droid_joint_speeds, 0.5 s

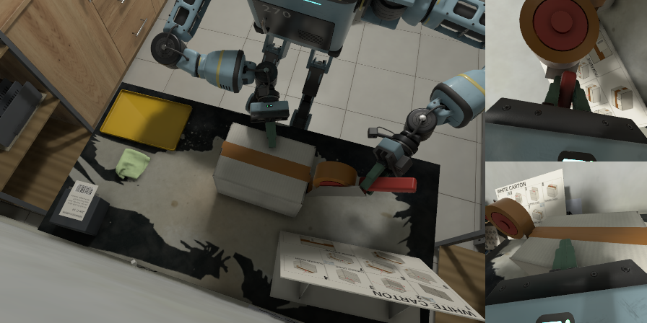R joints 88 14 -97 116 -15 -75 86, 484 95 917, 85 46 -25, 48 -88 0, 0. L joints 86 90 -84 125 -19 -18 -22, 525 374 966, 91 -30 -28, -6 58 -81, 22. Torso joints 411. Base. Camera 883 200 1727, -35 -18 -92, -41 91 -2

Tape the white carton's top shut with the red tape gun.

[0.00, 0.00, 0.00, 0.00, 0.00, 0.00, 0.00, 1.00, 0.22, -0.15, 0.12, 0.26, 1.30, -0.60, -1.57, 1.00, 0.000, 0.000, 0.000, 0.000]
